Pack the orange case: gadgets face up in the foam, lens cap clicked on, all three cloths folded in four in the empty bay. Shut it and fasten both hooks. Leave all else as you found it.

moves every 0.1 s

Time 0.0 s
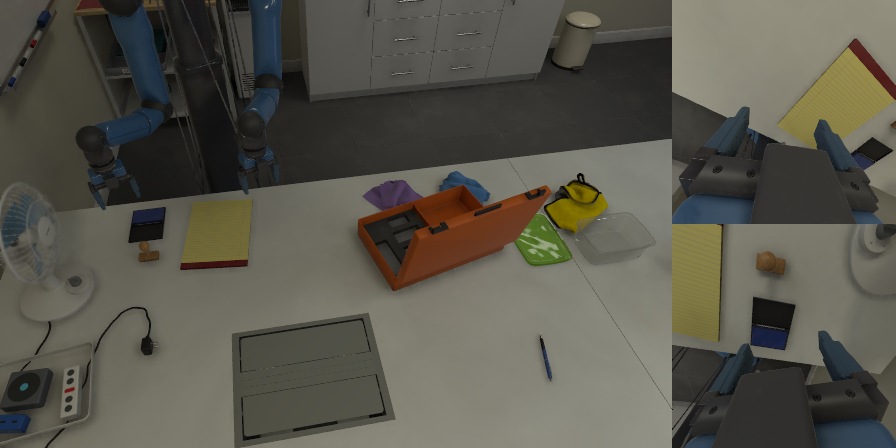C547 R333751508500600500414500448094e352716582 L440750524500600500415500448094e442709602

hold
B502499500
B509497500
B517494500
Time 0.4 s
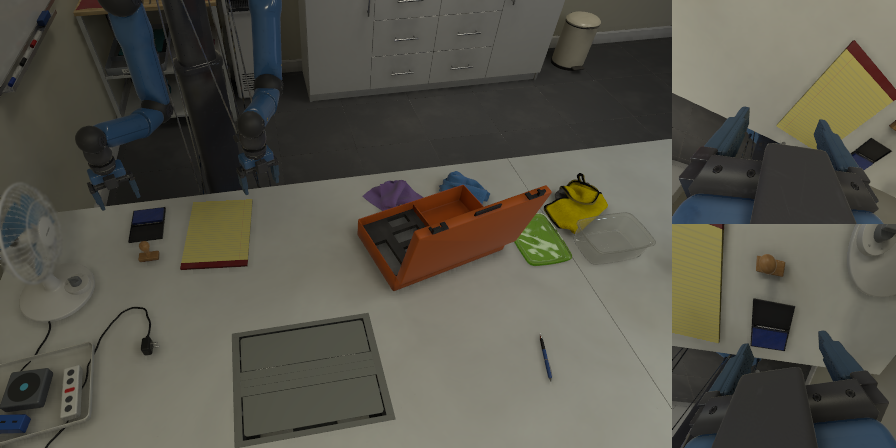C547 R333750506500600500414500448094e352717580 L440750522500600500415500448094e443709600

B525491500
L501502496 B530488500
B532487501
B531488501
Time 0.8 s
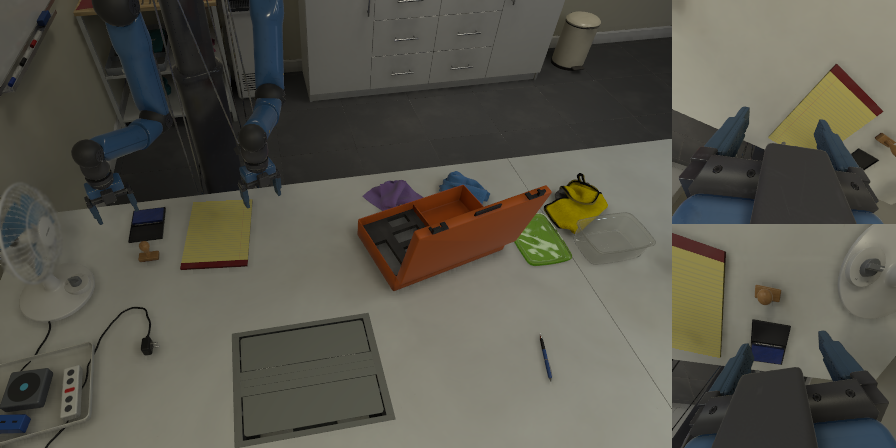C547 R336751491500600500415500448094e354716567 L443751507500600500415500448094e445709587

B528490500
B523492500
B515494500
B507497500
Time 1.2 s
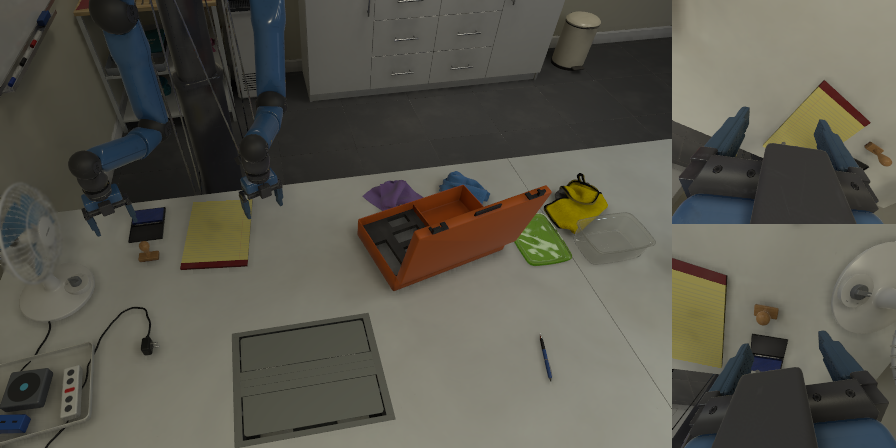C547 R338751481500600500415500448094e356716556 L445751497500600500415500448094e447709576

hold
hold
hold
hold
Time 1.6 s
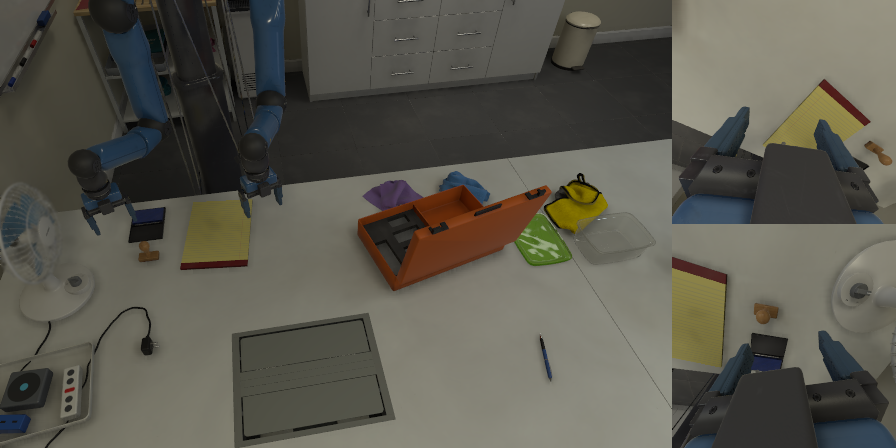C547 R338751482500600500415500448094e356716556 L444750499500600500415500448094e447709576

hold
R502499492499501500494 L508497500499500499500 B500500500
R503496485498502499488 L517491504497500498500
R504494479497503498500 L527486507496500498500
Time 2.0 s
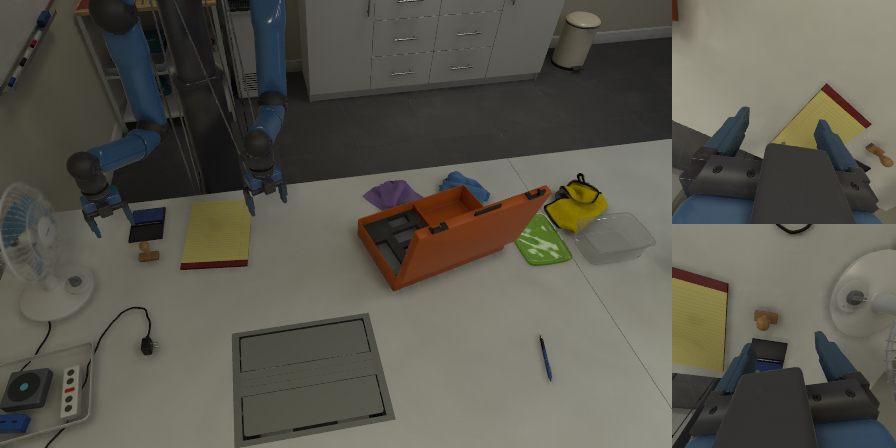C547 R339750477501600498413500450082e356716554 L450748499502600497415500448094e448710578

R506492474497504498492 L534483509495500497500
R507491470496504499500 L537482509494500496500
R507492469496504499494 L538483509495499496500
R507492469496504498500 L538482508495499496500
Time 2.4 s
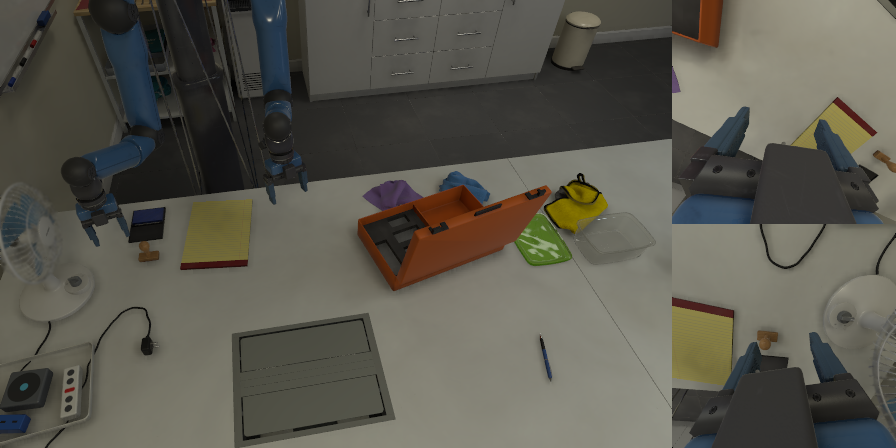C547 R342746464503600492410499455070e354716544 L466740503507599489415500447094e452712583

R506492469496504498494 L537482508494500496500
R506492470496504498500 L536482509494500496500
R506491471495504498494 L536481509495500496500
R506491470495504498500 L537481508495500496500
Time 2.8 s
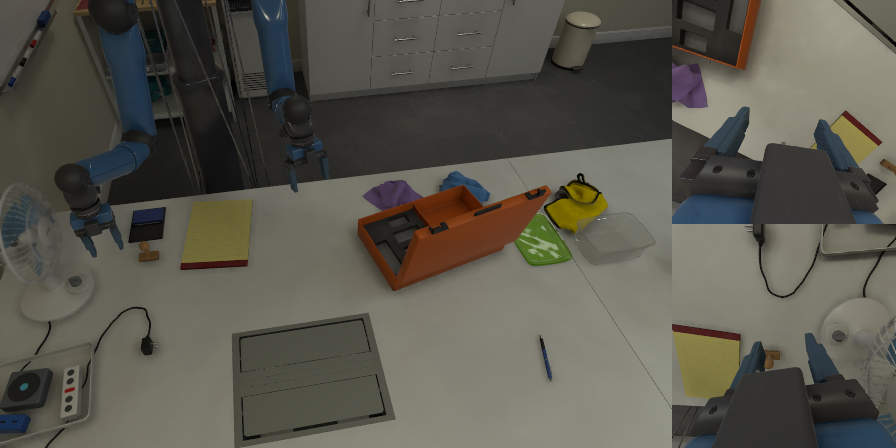C547 R345743451505599486408499461058e353714534 L482731507512597480415500448094e455713586

R506492470496504498494 L537482508494500496500
R507492470496504498500 L537482508494499497500
R506492470496504498496 L537482508495499497500
R505491471496503499500 L537481509495500496500
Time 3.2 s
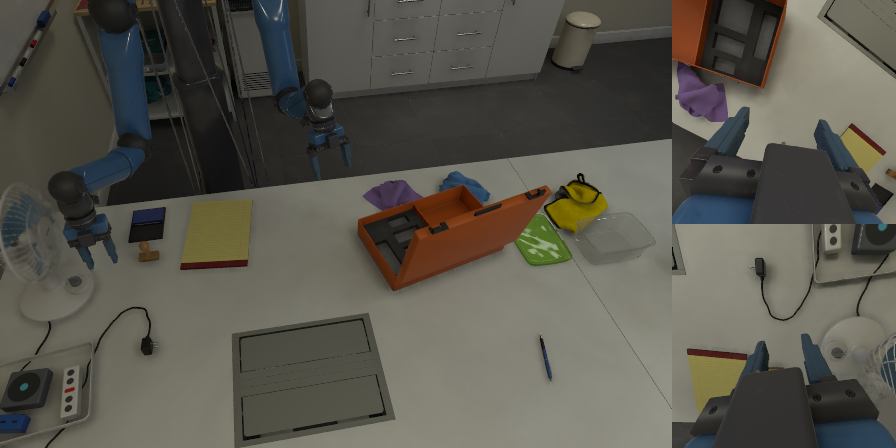C547 R347739437507598480406500467048e352711524 L499723511517594471415500447094e460712587

R503490473496503499500 L536481510495500496500
R499488475496502498500 L536481511494499496500
R495487479496500499496 L536482513495499496500
R493487480496500499500 L535482514495499496500
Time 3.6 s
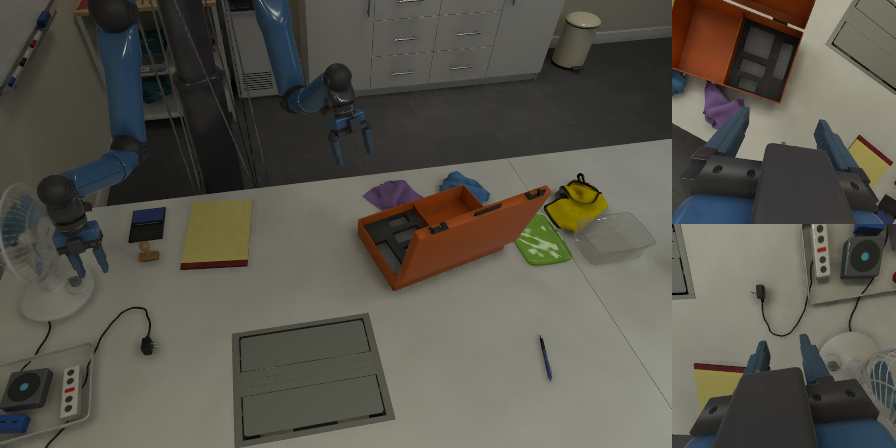C547 R347734426508596474405500469044e351707516 L515715516523590464415500447094e465712588

R493488481497500499500 L535482513495499496500
R493487481497500499500 L535481513495499497500
R493487480496500499496 L536481513495498497500
R493487480496500499500 L536482513495498496500
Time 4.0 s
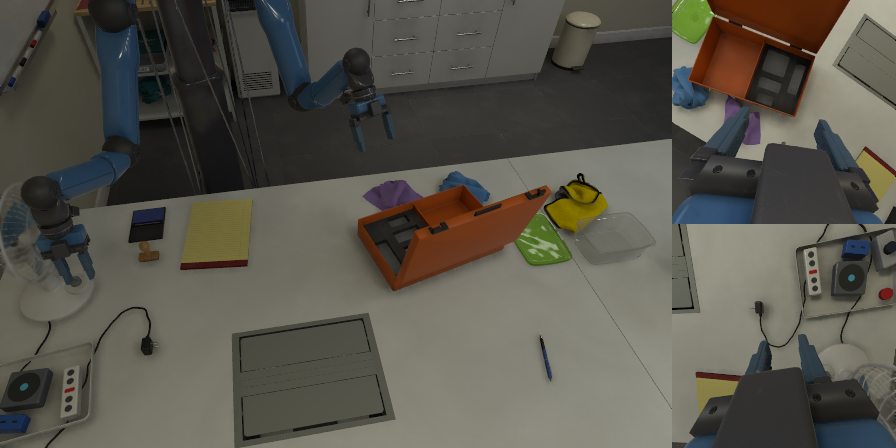C547 R344729417510595469405500469040e349704510 L531707522528586457417500445094e472710588

R493486481497500499500 L536482514495499496500
R493486481497500499500 L535481514495499496500
R493487480496500499496 L535481514495499496500
R493487481496500499500 L535482513495499497500
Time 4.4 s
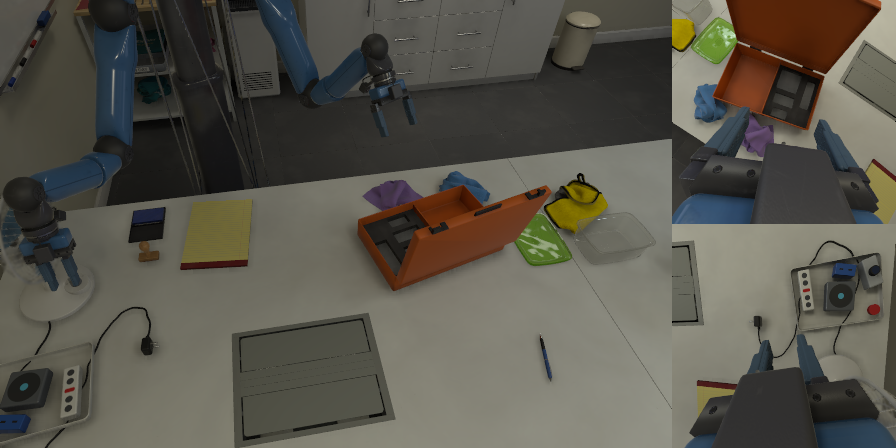C547 R341723409512593465405500469036e347699503 L547698528533581451417500444094e480708589

R493487482497500499500 L534482513495499497500
R494489485498500499500 L528485511496499497500
R496493489498500500500 L520490508497499498500
R498496494 L510494504
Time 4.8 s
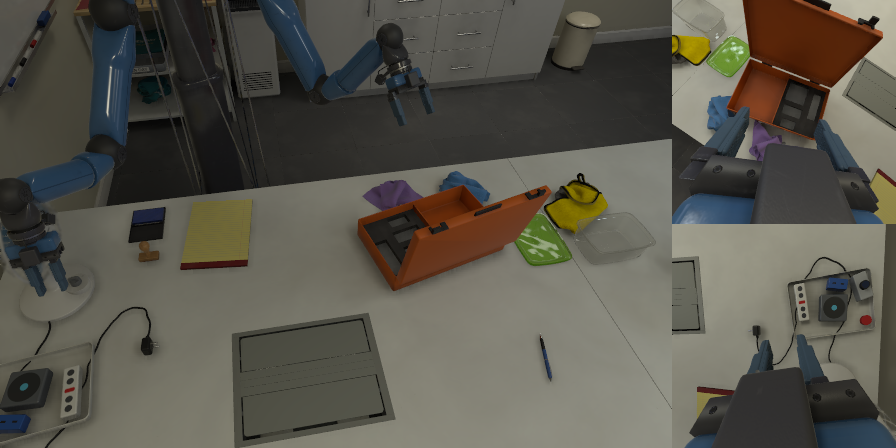C547 R338719403512592462405500469036e345695498 L558693532536577447418500443094e487705590

hold
hold
hold
hold
hold
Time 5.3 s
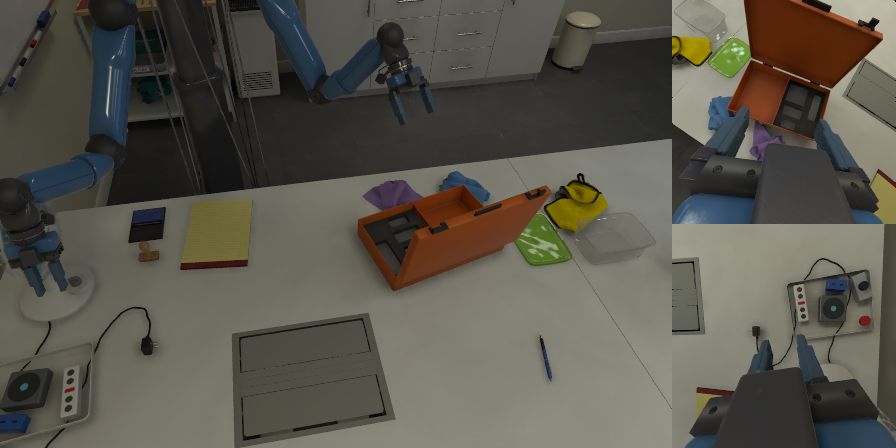C547 R338719403512592462405500469036e345695498 L558693532536577447418500443094e488705590

R500502500 L500502500
R500506500e500507500 L500506500e500507500
R500511501e500513500 L500511500e500512500
R500515500e500516500 L500515500e501516500
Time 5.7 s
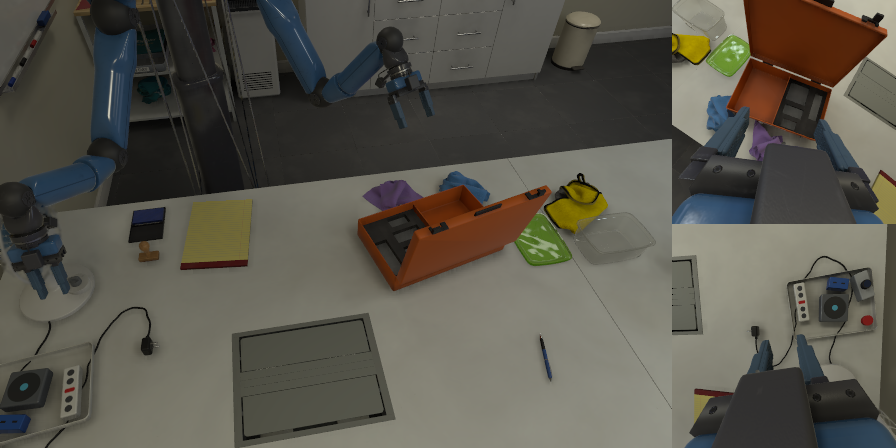C547 R338723403512592462405500469036e345698498 L558696532536577447418500443094e488708590

R500518500e500518500 L500518500e500519500
R500522500e500521501 L500523501e498521501
R500524500e500521502 L500524501e497522501
R499523500e500521501 L500523500e498521501
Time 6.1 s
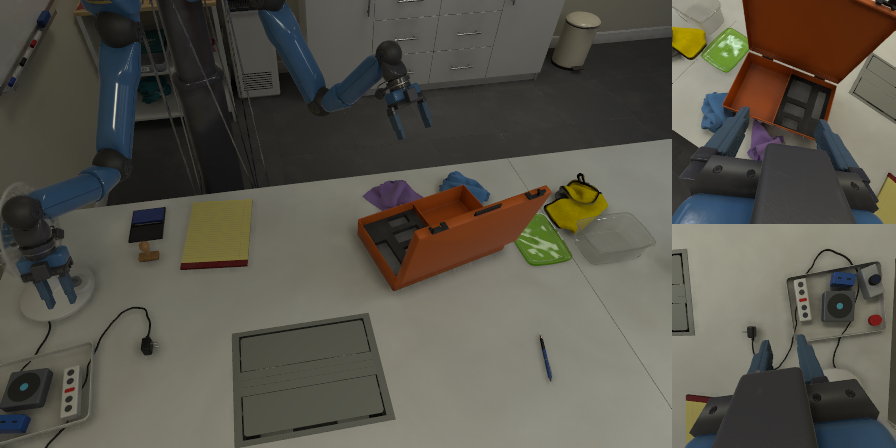C547 R338733402512592462405500469036e345707498 L558707533536577447418500443094e487717591

R499521501e500521501 L500520500e500520500
R500519500e500520500 L500519500e500520499
R500519500e500520500 L500519500e500520500
R500520500e500520500 L500520500e499520500
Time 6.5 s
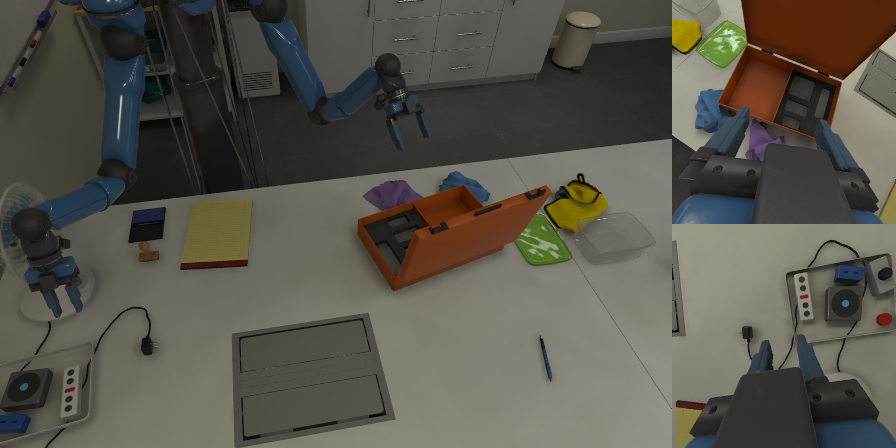C547 R338742402512592462405500469036e345716498 L558716532537577447418500443094e487726591

R500519501e500520500 L500519500e500520500
R500520500e500520500 L500520501e500520500
R500519500e500520500 L500519501e500520500
R500518500e500520500 L500518500e501519499
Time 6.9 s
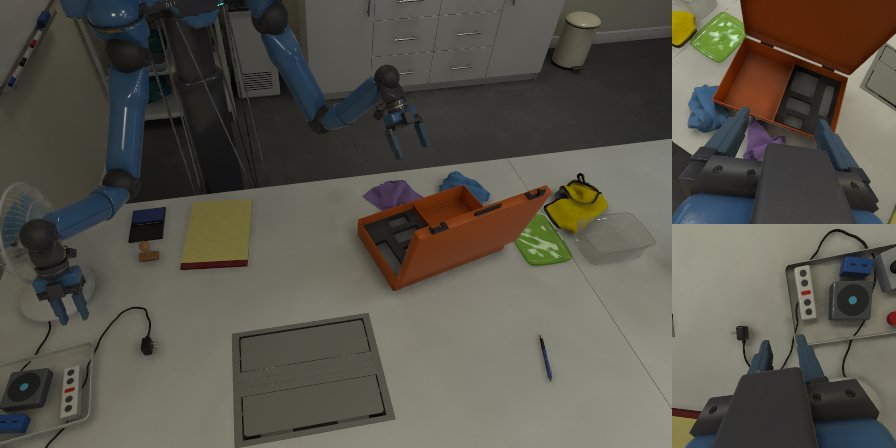C547 R338751403512591462405500469036e345725498 L558725533536577447418500443094e487735591

R500519500e500520500 L500519500e500520499
R500519500e500520500 L500519500e500520500
R500520500e500520500 L500520500e500520500
R500520500e500520501 L500520500e499520500
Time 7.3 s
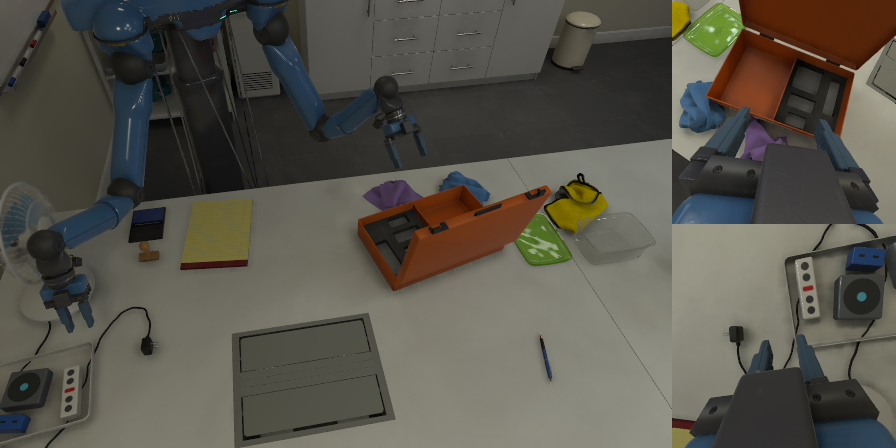C547 R338760402512592462405500469036e345734498 L558734532536577447418500443094e487744591

R500519501e500520501 L500519501e500520500
R500519501e500520500 L500519501e500520500
R500519500e500520500 L500519500e500520499
R500520500e500520500 L500520500e500520500
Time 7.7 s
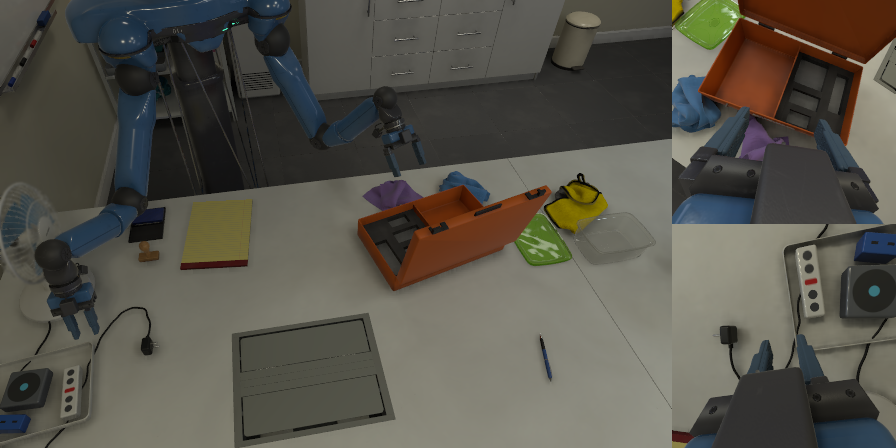C547 R338769403512591462405500469036e345743498 L558743532536577447418500443094e487752591

R500520500e500520500 L500520500e499520500
R500519500e500520500 L500519500e500520500
R500519500e500520500 L500519500e500520499
R500519500e500520500 L500519500e500520500
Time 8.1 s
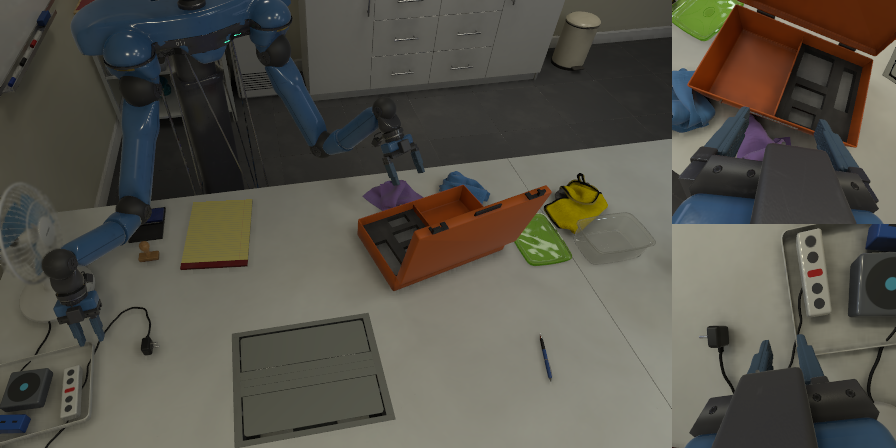C547 R338778402512591462405500469036e345751498 L558752532536577447418500443094e487761591

R500518500e500520500 L500518500e500519499
R500515500e499519499 L500515500e502518498
R500510500e499515499 L500510501e503515498
R500505501e499508499 L500505501e501508499
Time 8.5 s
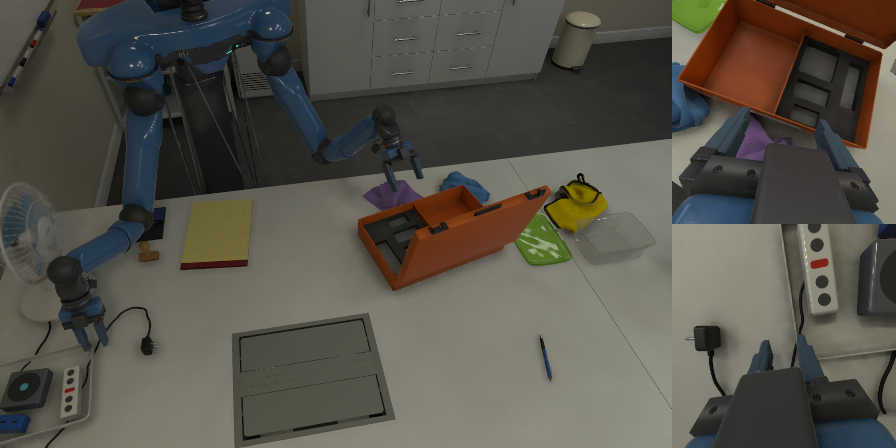C547 R338783402512592462405500469036e345759498 L558757532536577447418500443094e488769590

hold
hold
R499501500 L499501500
hold
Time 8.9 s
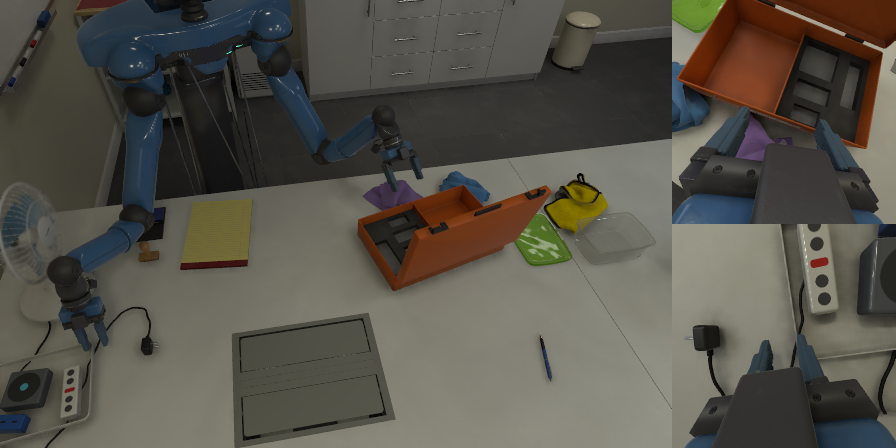C547 R338784403512592462405500469036e345760498 L558758532536577447418500443094e488770590

hold
R499500499502501500497
R497501498504501501494
R496502497506501502500
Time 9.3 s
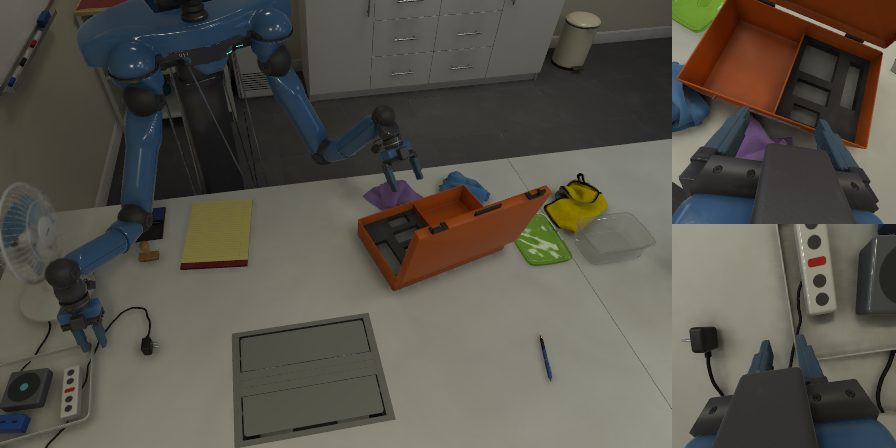C547 R337784402511593465405500470030e345758496 L558758532536577447418500443094e488770590

R495502496508501502500
R494502495508501502500
R495502496508501502500
R496503497507500502500
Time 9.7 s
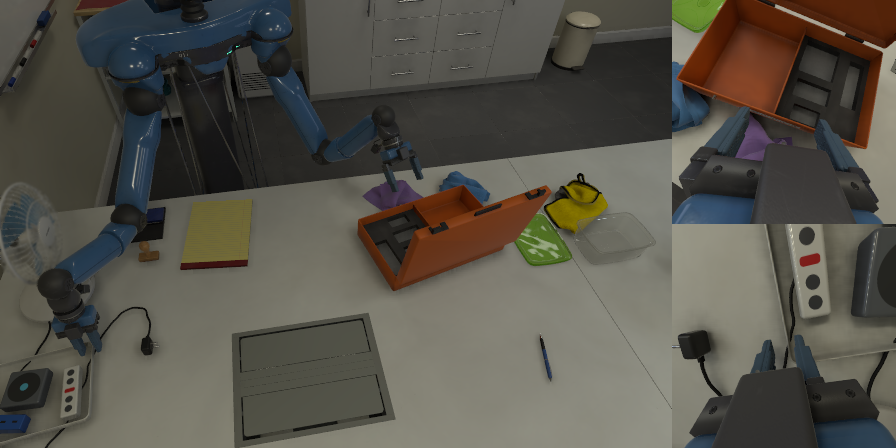C547 R335785400508597477404501471030e344752490 L558758532536577447418500443094e488770590

R497505497505500502500
R498507498502501501497
R500508499
R500508499
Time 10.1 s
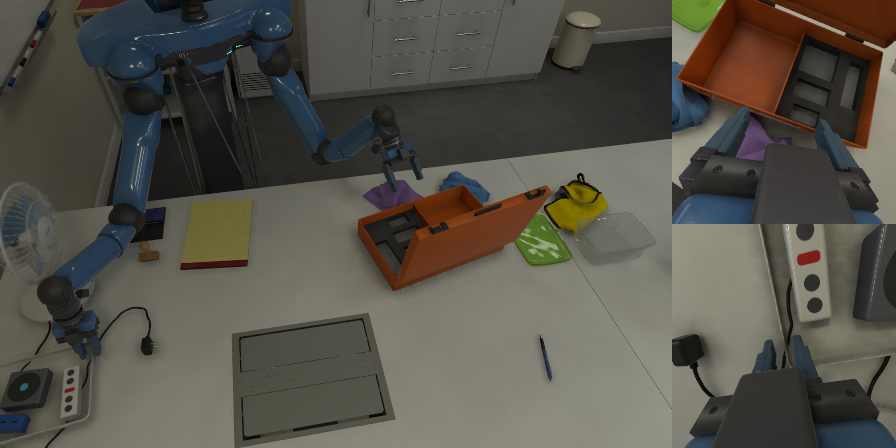C547 R335789399506598480404500472027e344749487 L558758532536577447418500443094e488770590

R500508498
R500507499
R500505499
hold
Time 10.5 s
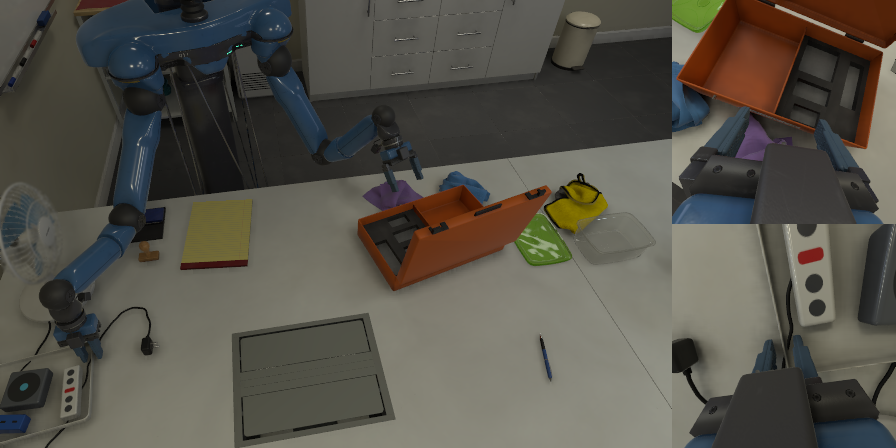C547 R335791399506598480404500472027e344749487 L558758532536577447418500443094e488770590

hold
R500500500500500500492
hold
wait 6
R500500501500500500492
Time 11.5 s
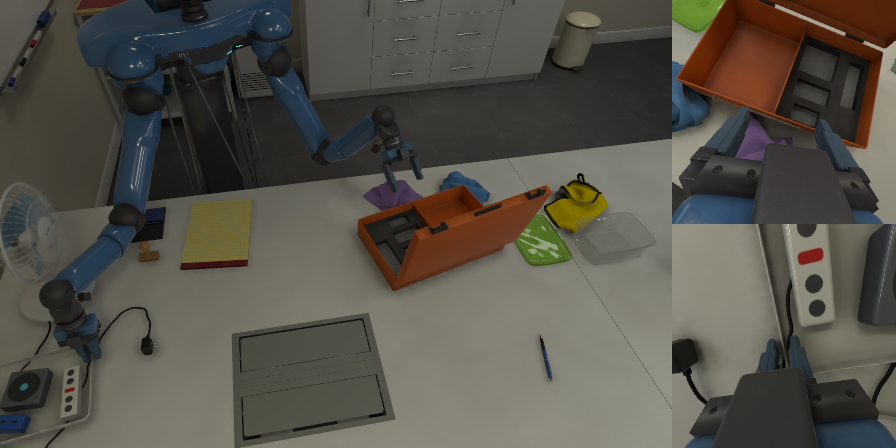C547 R335791398506598480404500472019e344749487 L558758532536577447418500443094e488770590

hold
R500500500500500500496
hold
R500500500500500500497
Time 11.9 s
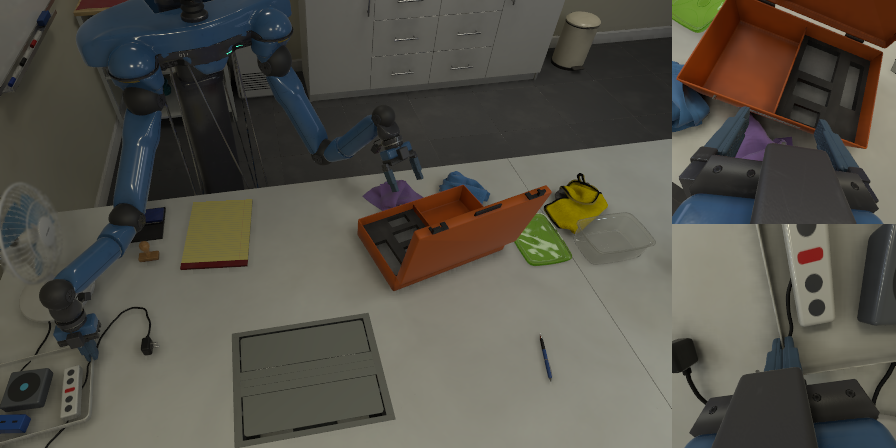C547 R335791399506598480404500472005e344750488 L558758532536577447418500443094e488770590

hold
R500500500500500500500
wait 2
R502500499
R503500498
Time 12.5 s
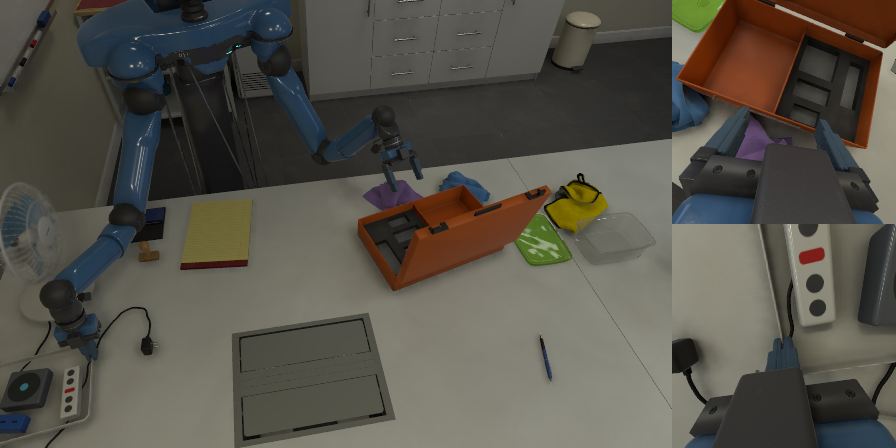C547 R335791398506598480404500472002e345749487 L558758532536577447418500443094e488770590

R504500497
R504500497
hold
hold
hold
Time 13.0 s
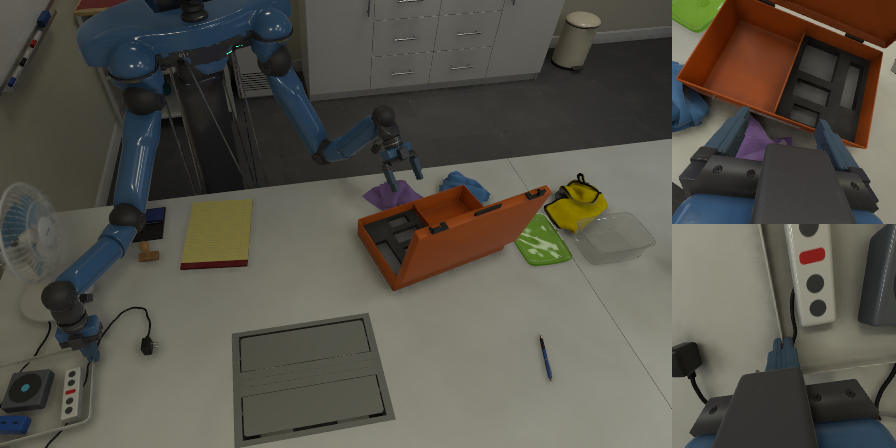C547 R336791397506598480404500472002e345749487 L558758532536577447418500443094e488770590

R504500496
R509500493
R515500489
R518500486
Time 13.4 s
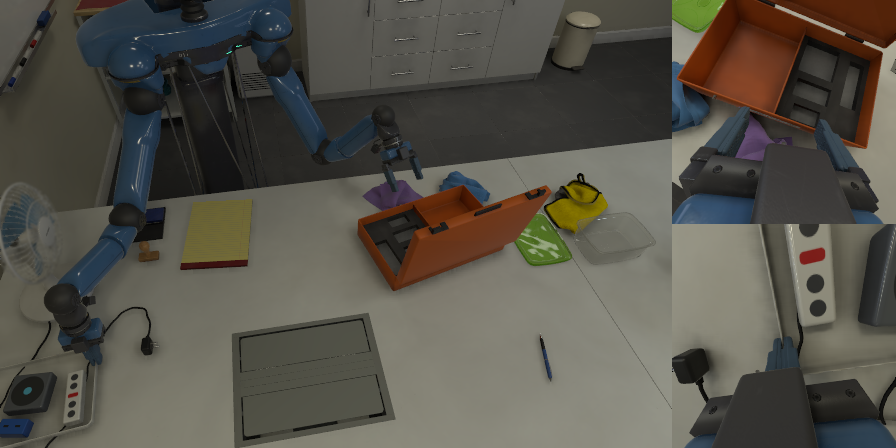C547 R340791394506598480404500473002e347746484 L558758532536577447418500443094e488770590

R520500485
R519500485
R519500485
R519500485
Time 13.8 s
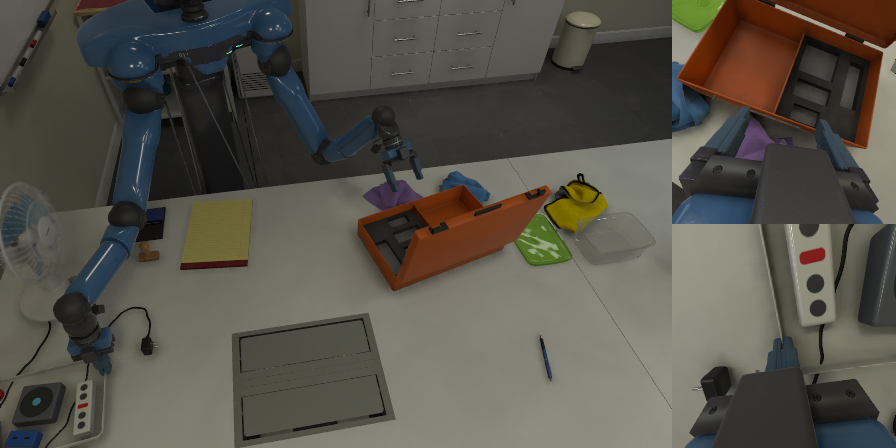C547 R348791388506598480404500472002e351739479 L558758533536577447418500443094e488770590

R520500486
R520500489
R522500494
R523500499
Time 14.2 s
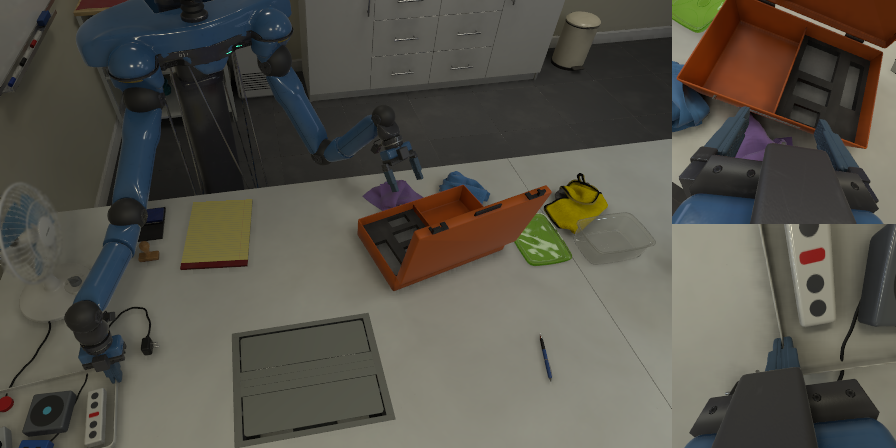C547 R356791383506598480404500472002e355732475 L558758532536577447418500443094e488770590

R525500502
R524500504
R524500504
R524500504
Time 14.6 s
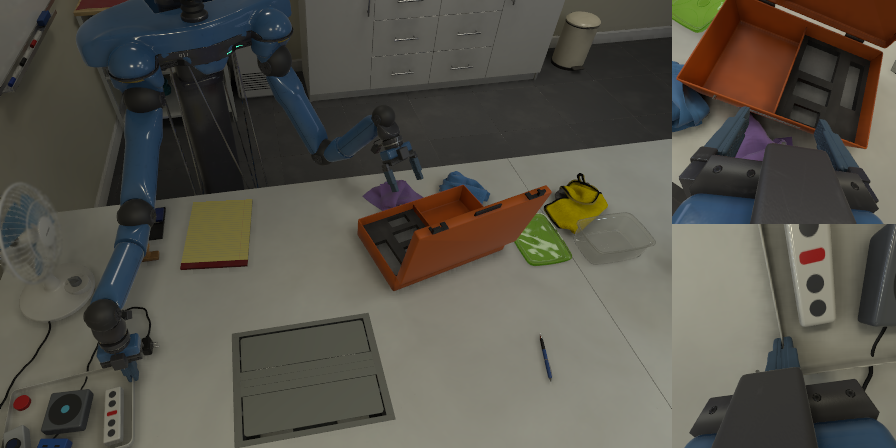C547 R368791384506598480404500472002e360734476 L558758532536577447418500443094e488770590

R525500504
R524500504
R524500504
R523500503
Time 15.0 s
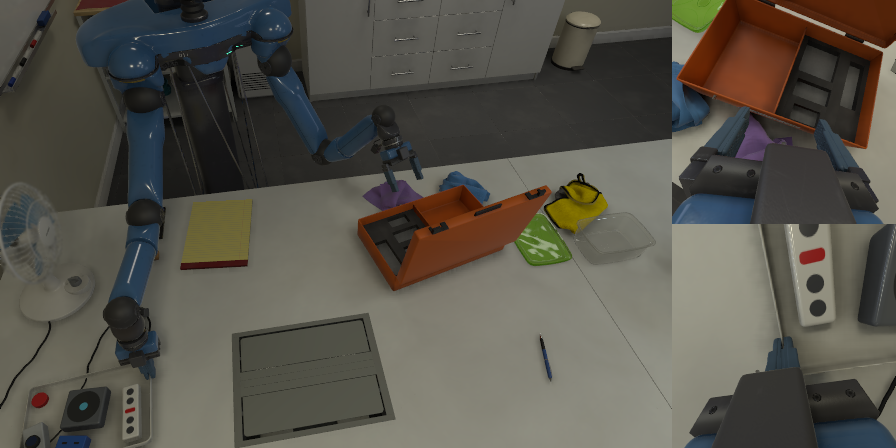C547 R379791386506598480404500472002e366736477 L558758532536577447418500443094e488770590

R519500503
R514500502
R507500501
hold
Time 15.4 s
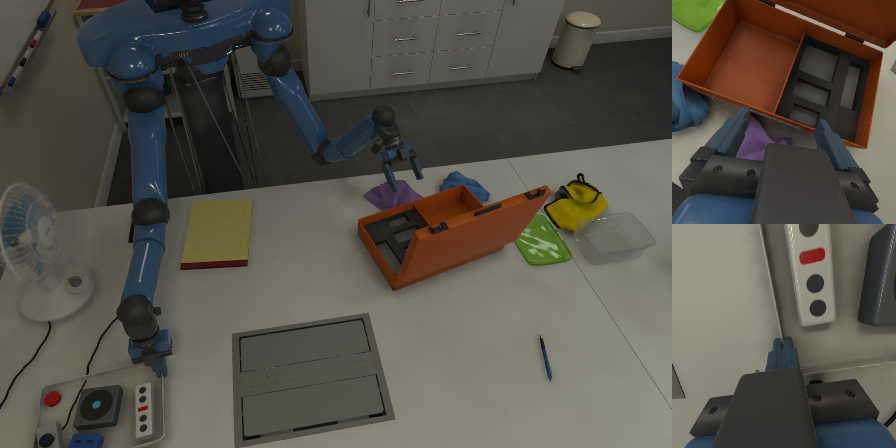C547 R385791387506598480404500472002e369736478 L558758532536577447418500443094e488770590

hold
B502504500
B506515500
B512530500
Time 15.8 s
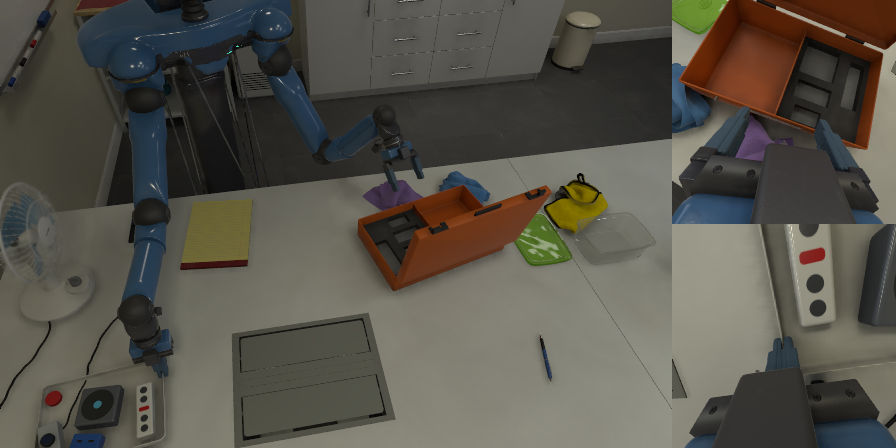C547 R386791387506598480404500472002e371735478 L560757533537577447418500443094e490770591

R505500501 B516540499
B516542500
B513535500
B508520500
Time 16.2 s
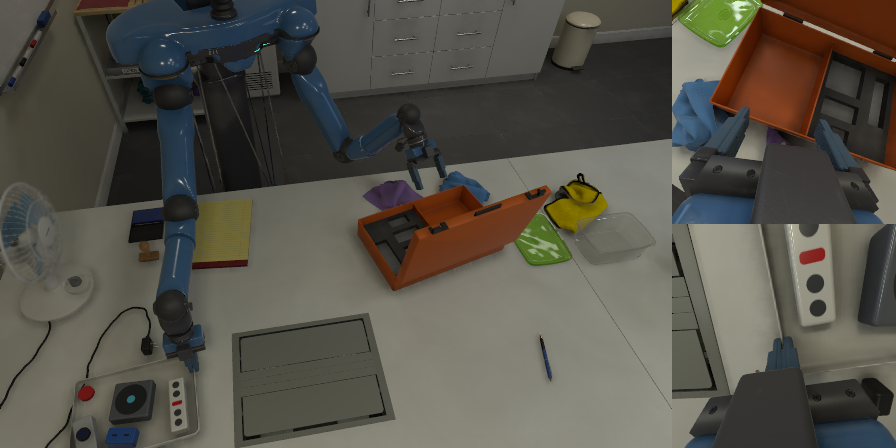C547 R407791391506598480404500472002e390736481 L581759536536577447418499443094e509770594

hold
B499498499
B499499499
B501502500
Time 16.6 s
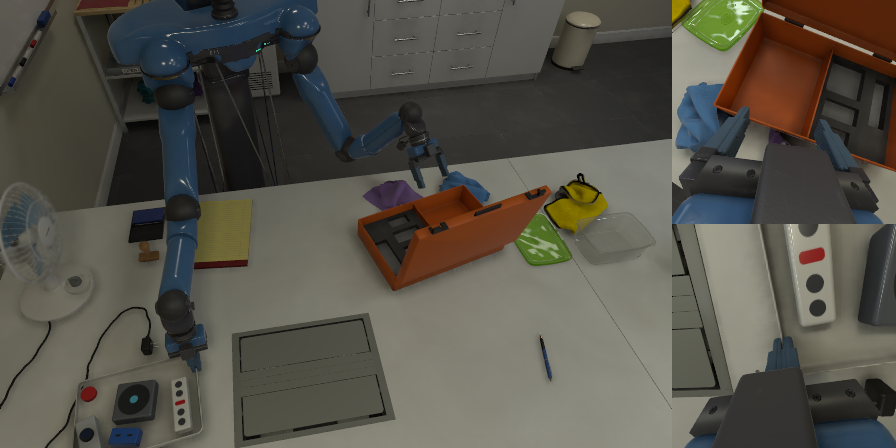C547 R406791391506598480404500471002e391735482 L580757536537577447418500443094e510770594

L504503501 B502504500
B502506500
B502507500
B503507500
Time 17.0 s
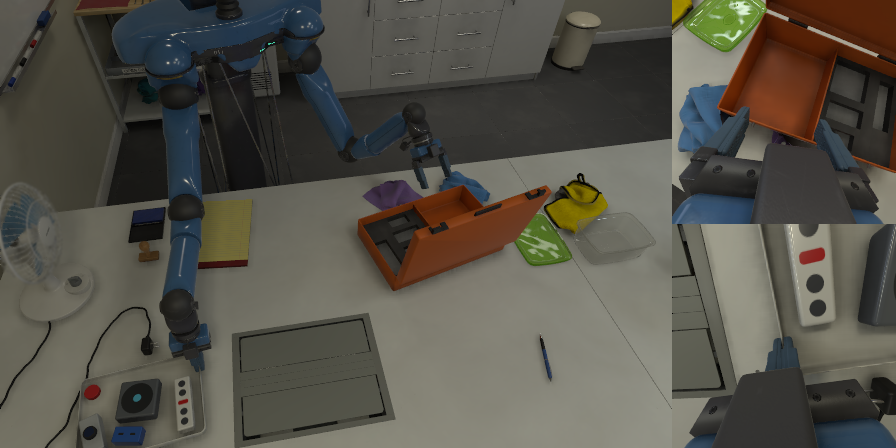C547 R409791391506598480404500472002e393736482 L583758536536577447418500443094e512770595

B503507500
B503507500
B503508500
B504509500
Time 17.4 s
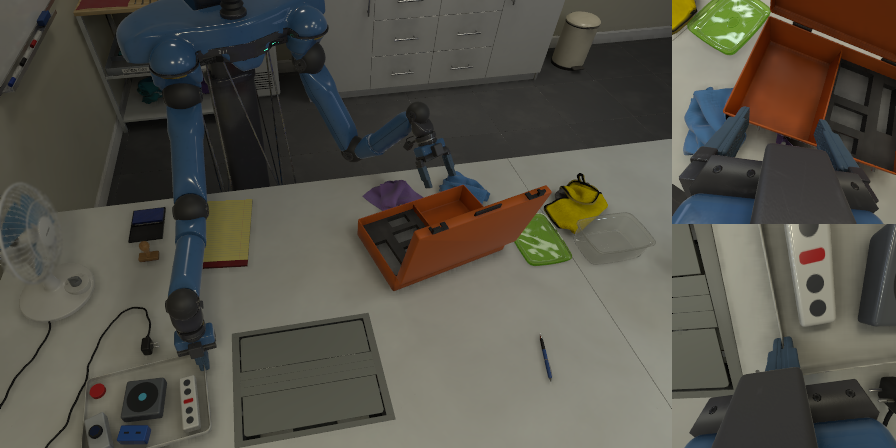C547 R412791392506598480404500472002e397736483 L586758537536577447418500443094e516770595

B504509500
B503509500
B503509500
B504510500
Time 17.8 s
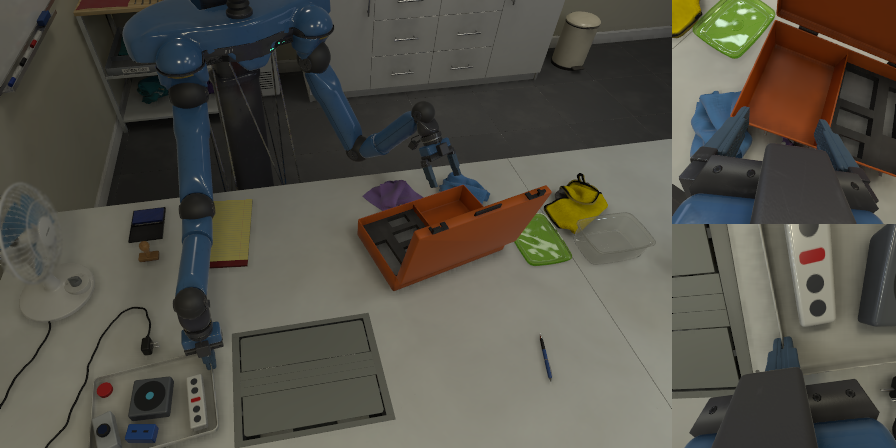C547 R417791393506598480404500472002e401736483 L591758538536577447418500443094e520770596

B504510500
B504510500
B504509500
B504509500
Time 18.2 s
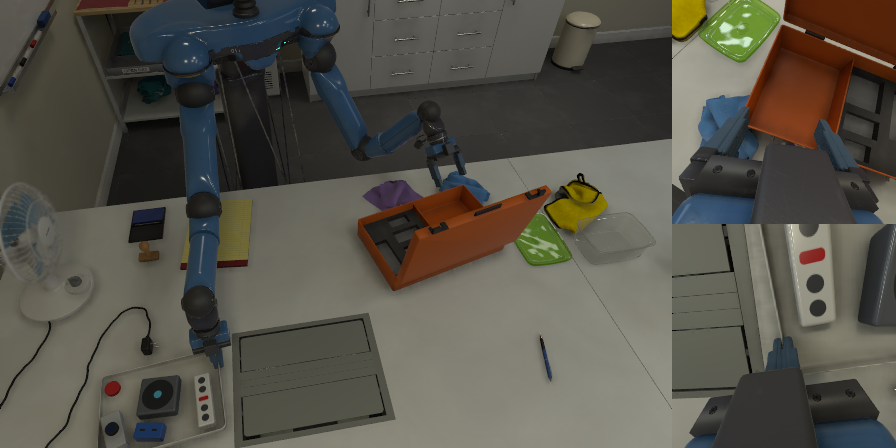C547 R421791393506598480404500472002e406736484 L595758538536577447418500443094e525770596

B503509500
B503509500
B503508500
B503507500
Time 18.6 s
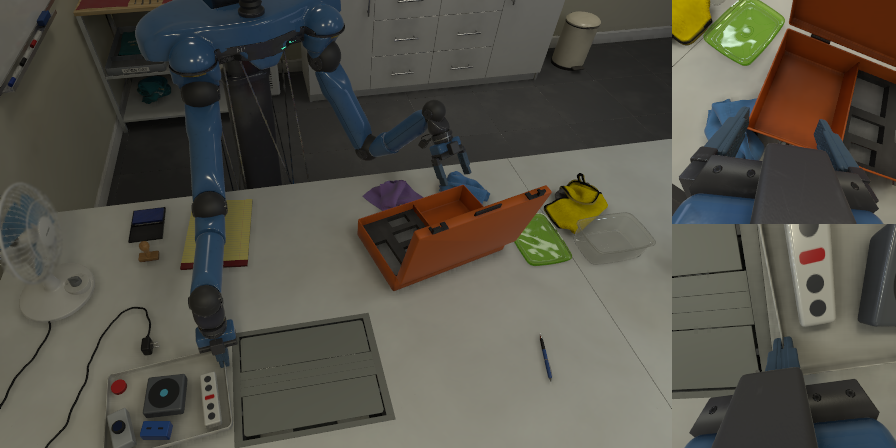C547 R425791394506598480404500473002e409736485 L599758539536577447418500443094e529770597

B503507500
B503507500
B502506501
B502504501
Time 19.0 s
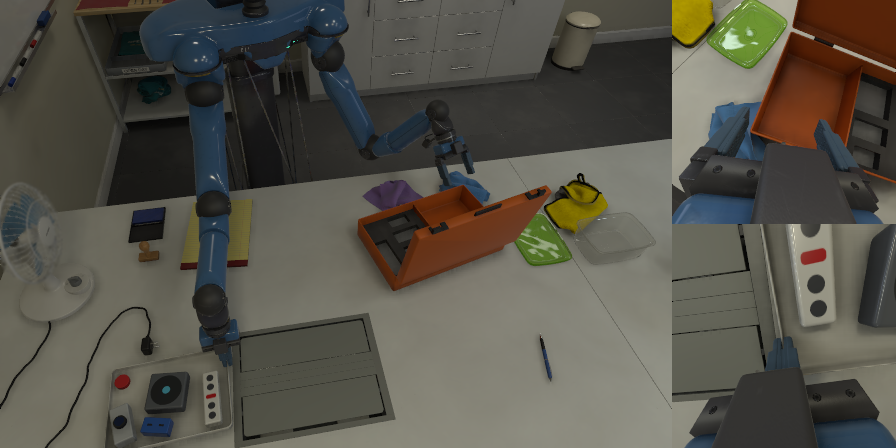C547 R427791394505598480403500476003e412736485 L602758539536577447418500443094e532770598

B501503501
B501503500
hold
B501501500
